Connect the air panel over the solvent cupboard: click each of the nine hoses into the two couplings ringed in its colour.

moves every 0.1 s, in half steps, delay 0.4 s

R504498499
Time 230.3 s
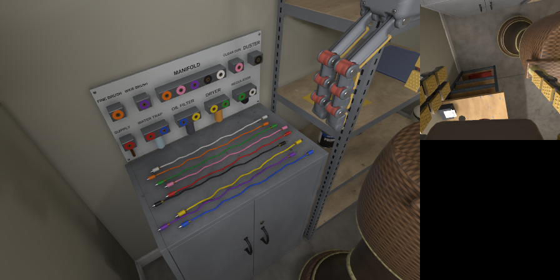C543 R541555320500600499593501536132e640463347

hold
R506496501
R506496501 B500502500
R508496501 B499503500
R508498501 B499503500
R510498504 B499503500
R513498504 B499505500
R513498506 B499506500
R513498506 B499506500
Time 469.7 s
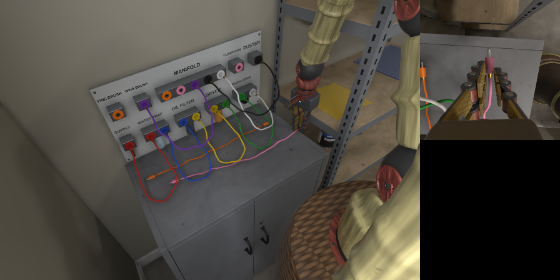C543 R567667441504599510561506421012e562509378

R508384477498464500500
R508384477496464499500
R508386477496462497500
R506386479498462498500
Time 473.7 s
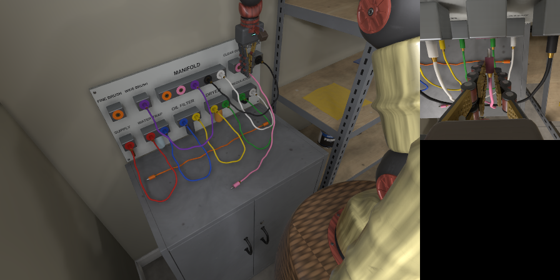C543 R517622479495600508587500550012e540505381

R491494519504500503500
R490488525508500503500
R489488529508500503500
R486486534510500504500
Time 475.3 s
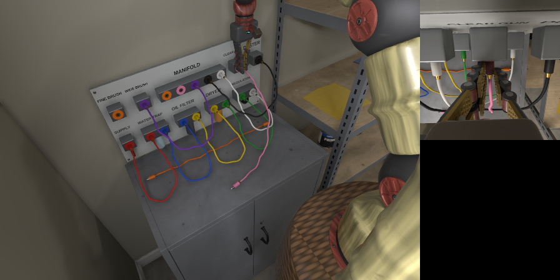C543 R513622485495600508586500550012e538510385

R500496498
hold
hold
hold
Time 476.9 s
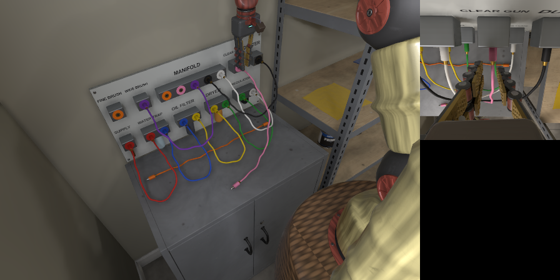C543 R513615478495599508583500556023e539502378

R481506410498462502500
R482516414498460500500
R482524416498460500500
R483530418498462502500
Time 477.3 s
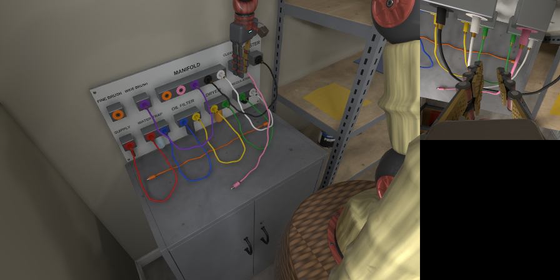C543 R509615461492599506566500575023e539493368

R483536418496462501500
R486542423496462501500
R486546429498462502500
R487554431498462500500
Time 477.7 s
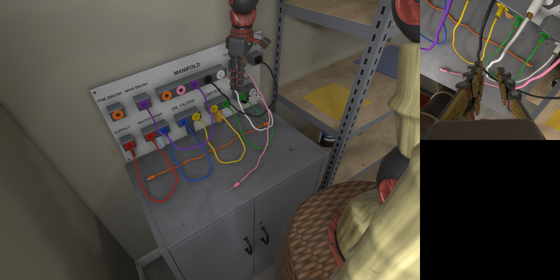C543 R505620444491599504542501591023e538489360

R488558435498460500500
R490564438498460502500
R490564440498462502500
R490564438498462500500
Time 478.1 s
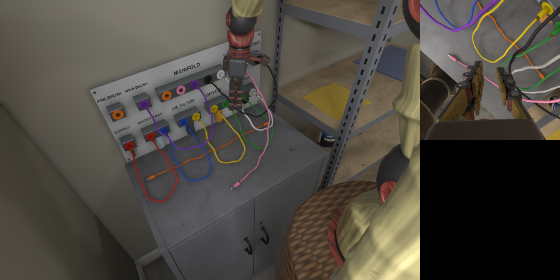C543 R501631428490600500515502599023e535489357

R490562440498462500500
R490562440498462502500
R490564440500462502500
R490564440500462500500
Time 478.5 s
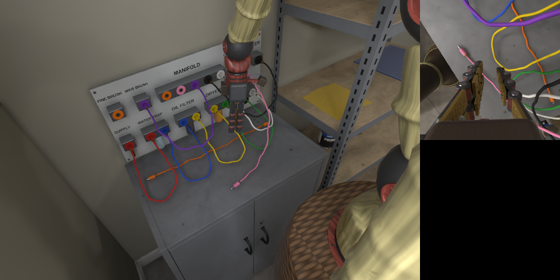C543 R498643417491600496490503599023e532492358

R490564440500462500500
R491564444498464500500
R492564448498468500500
R493558458500474502500
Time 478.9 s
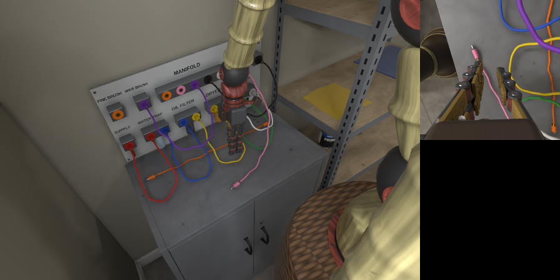C543 R495659403494600493459504591023e525500360

R497550471500482502500
R499534484
R502520490
R503508496
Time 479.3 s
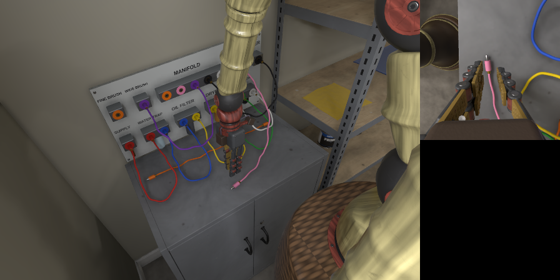C543 R493674392496599490439505579023e518509363

hold
hold
R502496500500498500500
hold
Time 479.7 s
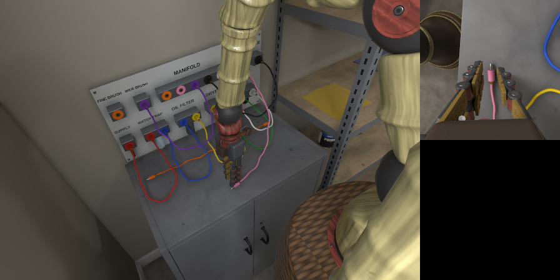C543 R492680390496599490436505577023e516513364

hold
hold
hold
R504496499
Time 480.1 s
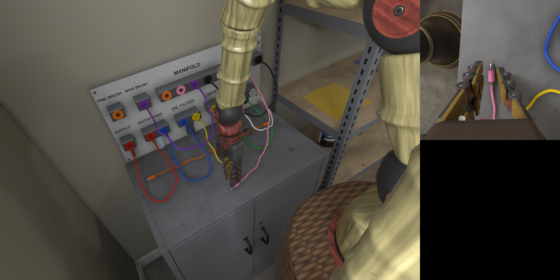C543 R492680390497599490435505576023e516513364

hold
R504496499
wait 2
R511506506
R518518513
R529530521500502500500
R533538524
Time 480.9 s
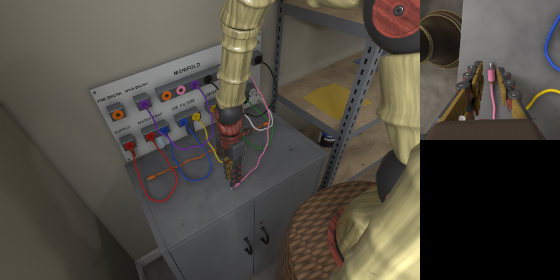C543 R492679390497599490435505576024e516513364

R528540517
R515536507
R506524503
R504514499
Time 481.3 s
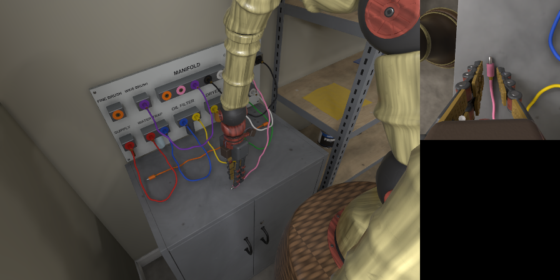C543 R497686395497599490436506577023e518519369

R504506499502500500500
hold
R505506497500500500477
hold
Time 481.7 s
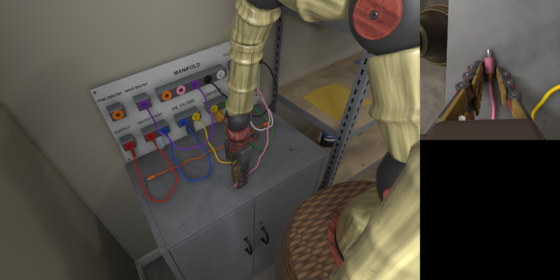C543 R499691396496599490436505577023e518523372

hold
hold
hold
hold
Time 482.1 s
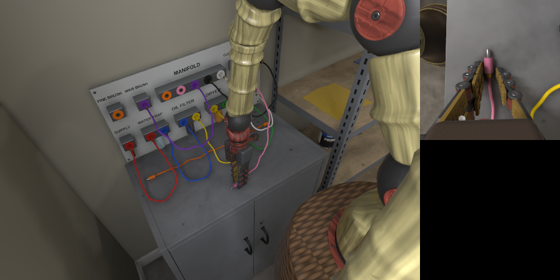C543 R499691396496600491436504577023e518523372

hold
hold
R507504493
hold
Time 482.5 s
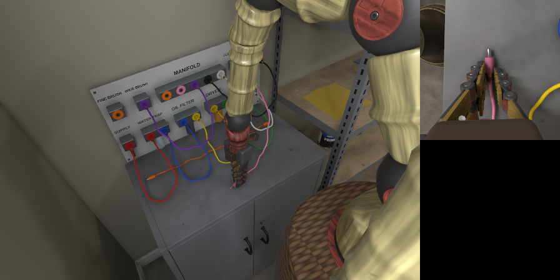C543 R498692396496600491436504577013e518524372

hold
hold
hold
hold
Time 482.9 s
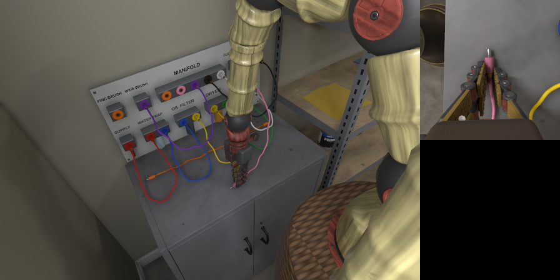C543 R499692396496600491436504577013e518524372

R507500493
R505496493
R503484496498502500500
R500466502500506500500
R496444510500512500500
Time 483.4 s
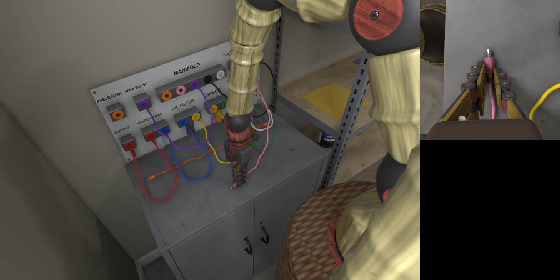C543 R499692396496600491436504577012e518523372

R492428511500518500500
R487412520500526500500
R484404524500530500500
R481396529500534500500
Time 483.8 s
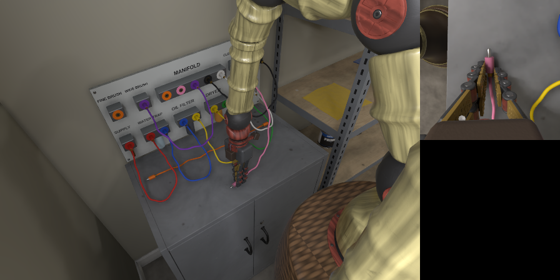C543 R499688396496600491438505579012e519519370

R479394529500538500500
R479394531500540500500
R479398529500540500500
R479404531502538500500
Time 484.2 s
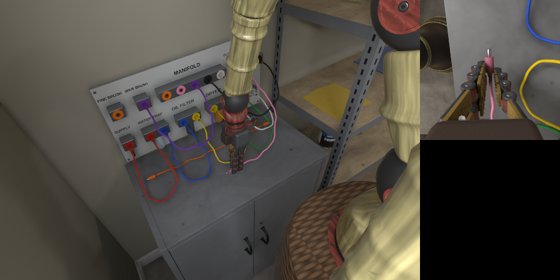C543 R496672400494600492452504588012e522508365

R479414531502538500500
R479428531500538500500
R477440531500540500500
R475452530502540498500
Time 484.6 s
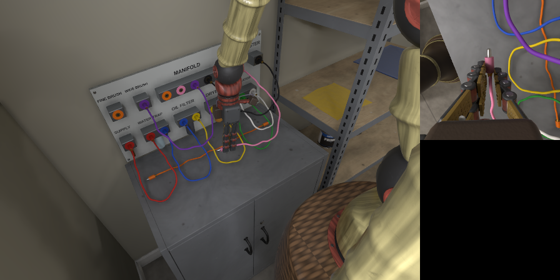C543 R490648407492600495482503598012e527493355

R475460528502538498500
R473464528502538500500
R473468528502540500500
R473470530502540500500
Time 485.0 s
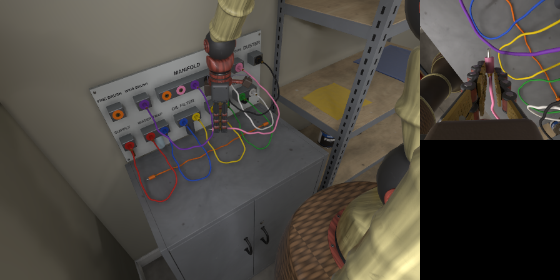C543 R486635413491600498507503600012e528489352

R473472530502538500500
R473476530502538500500
R471478530502538500500
R470482532502540500500
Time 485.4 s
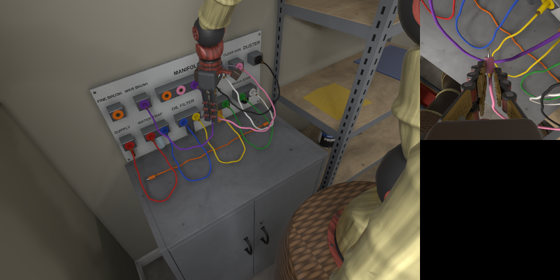C543 R479627420492600502539501592012e525488351

R470486532502540498500
R470488534500538498500
R468490533502534500500
R469496537502530500500
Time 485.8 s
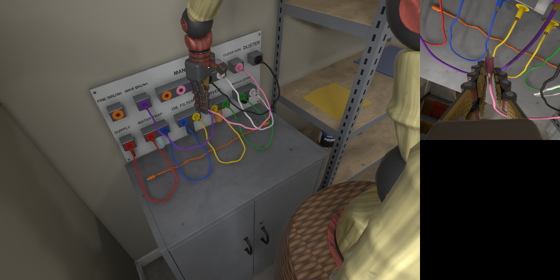C543 R472622427493600505563501578012e522490353

R471496540502524500500
R476500537500516500500
R480500533502510500500
R488500524
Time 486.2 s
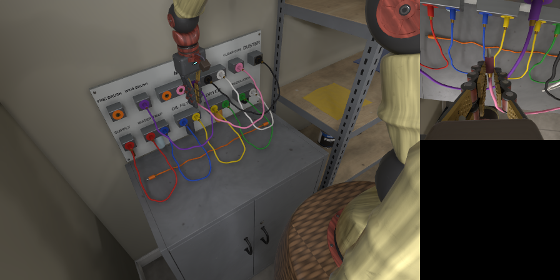C543 R465621435495600507581500558012e517494357

R493498515
R499498506
hold
hold
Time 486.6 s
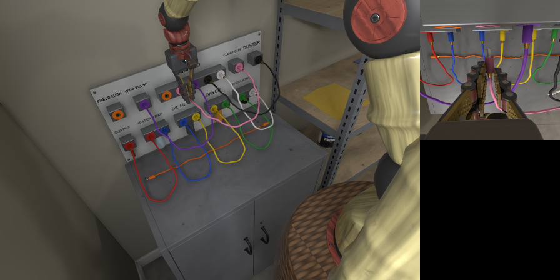C543 R459622443497600507587499549012e514499362

R501496504500500502500
R496496512
R493496517500500502500
R493496519500500502500
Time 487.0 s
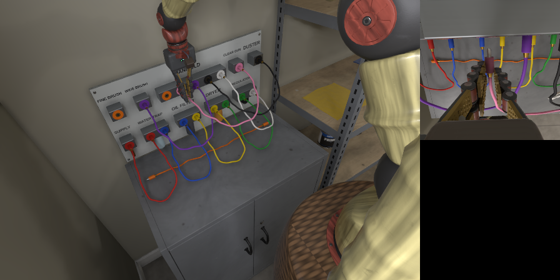C543 R458622444497600508587499549012e513500363

R493494519
R493496517502500502500
R491492519504500503500
R488490522506500503500
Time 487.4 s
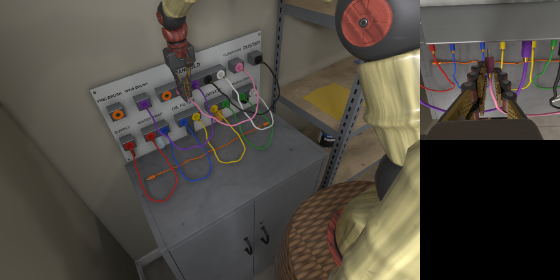C543 R457622446496600507587500549012e513502364

R487488528507500505500
R485486532509500506500
R482484536
R482484536509500506500
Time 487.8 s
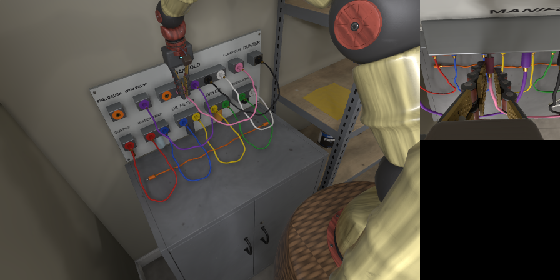C543 R455622450495600507587501549012e512504367

hold
R485486530
R491488519509502506500
R499492508506502503500
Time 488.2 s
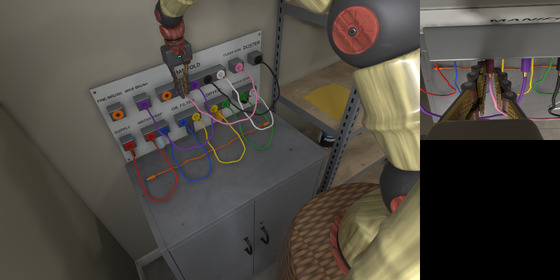C543 R454622451495600507587501550012e510508369

R504494499502502502500
R507496493
R508496491502500500500
hold
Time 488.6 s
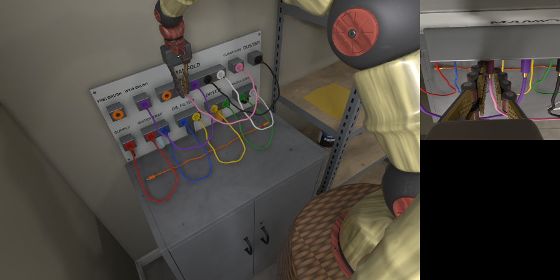C543 R454622451495600507587501550012e510507369

hold
R505496495498500500511
R504496499
R504498499500500502500
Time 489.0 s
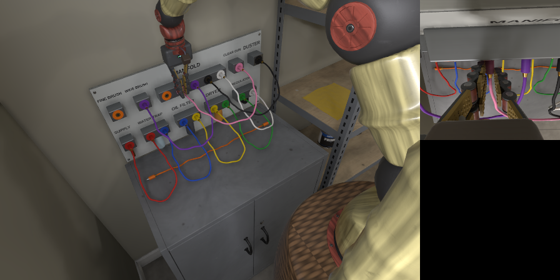C543 R454622451495600508587501550012e511504367

hold
R502496498
hold
R503490496
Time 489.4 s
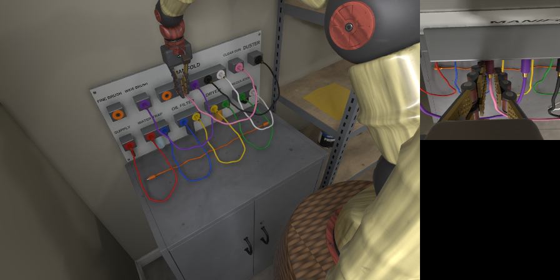C543 R454622451495600507587501550013e511505367

R505482495
R508468489
R511460484
R503464482500496500500
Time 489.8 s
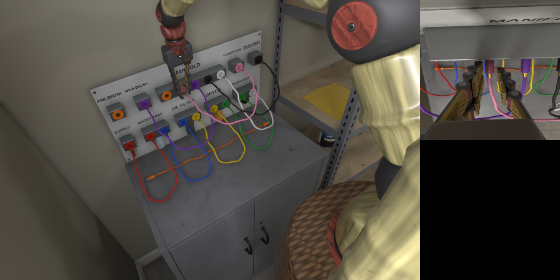C543 R454622451494600507587502550024e511505367

R493476481500490500500
R475484469498482500500
R459482457498476500500
R443486440500468500500
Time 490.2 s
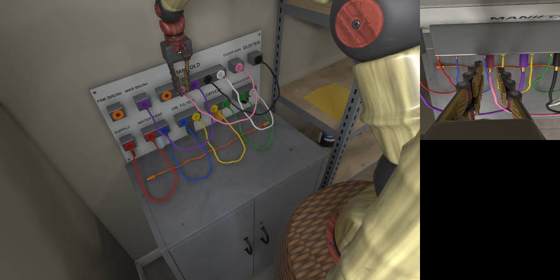C543 R455617450494600508587502550023e513501365

R437494427500464502500
R432502420498462502500
R432504420498462502500
R430508421498462502500
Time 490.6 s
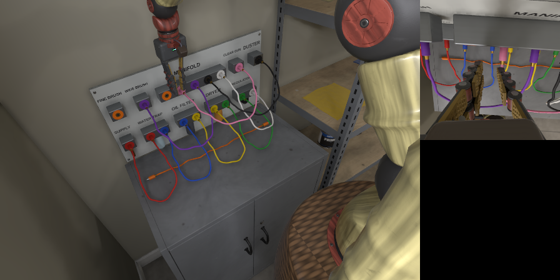C543 R448613442493600506579502562023e510498360

R432512424498462502500
R435524428498462502500
R442536434498462502500
R449554439498462502500
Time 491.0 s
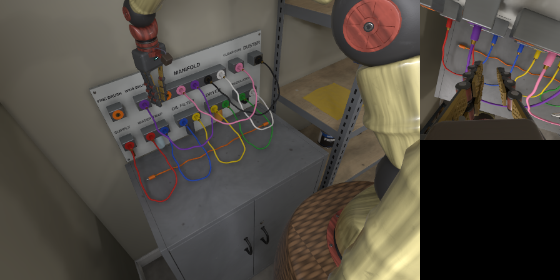C543 R433614426491600503558502581023e504498353

R452564445498462502500
R456576448498460502500
R459580453500462502500
R459582453500462502500
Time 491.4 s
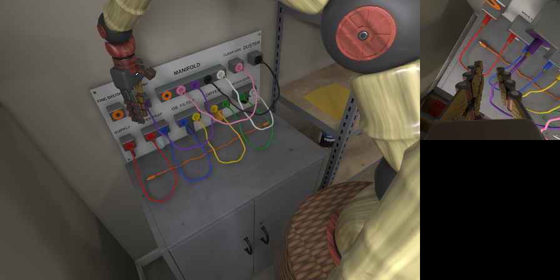C543 R420619413491600500537503593023e497501350

R462580451498462502500
R461582453498462502500
R465584456500462502500
R472588463500462502500
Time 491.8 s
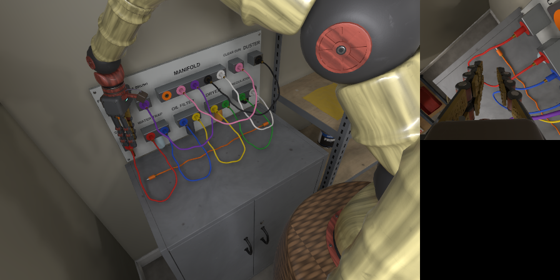C543 R409638401492600496506504600023e486513350

R478590472500464500500
R487590484500468502500
R495588491500474502500
R504578499500484502500
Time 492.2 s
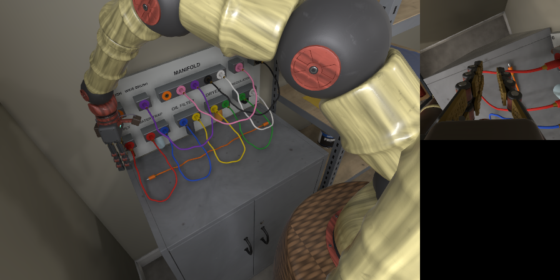C543 R400656391493600493478505597024e476527349

R509564508500490502500
R515544521
R522528536
R530512552
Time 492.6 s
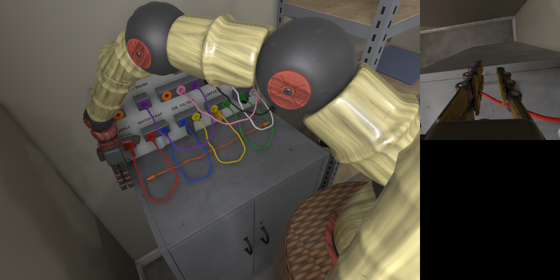C543 R397676388496600491457506590023e471542351

R535502560
R533496560
R530496550
R522494536
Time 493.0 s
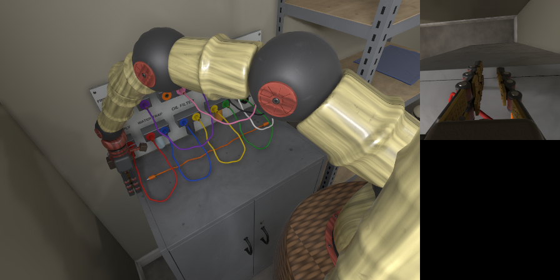C543 R400686394495599491454506589024e472549356

R512492524
R508494513
hold
hold
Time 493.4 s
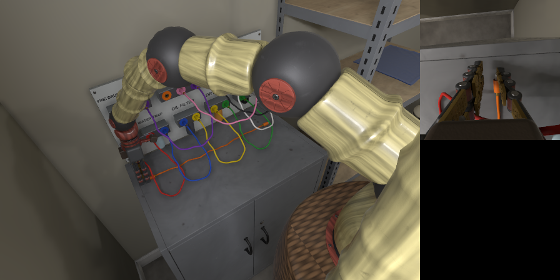C543 R406686405495599491454506589023e475550362

hold
hold
hold
hold
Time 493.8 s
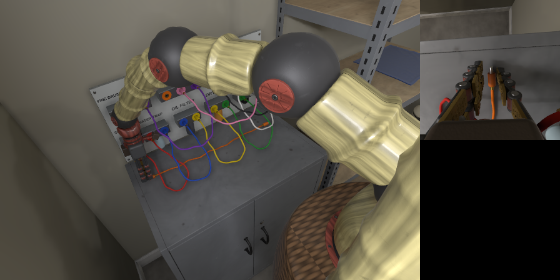C543 R406686407496600492454505589023e475550362

R513496508
R524498514
R535502520493502503500
R537506520
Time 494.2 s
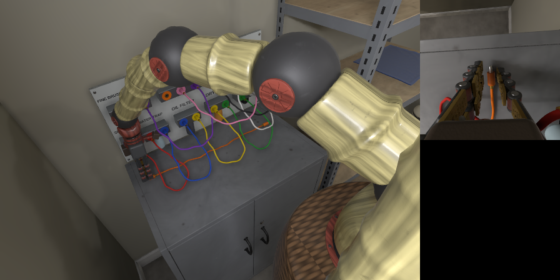C543 R407686407496600493454505589023e475550362

R528514515
R515520505
R505520497
R503512494
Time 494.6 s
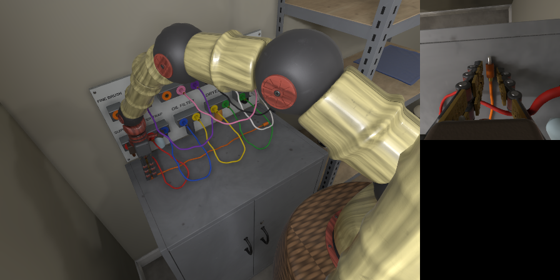C543 R412687411495599491454505589023e477550364

hold
hold
R503504496
R503504496498500500490
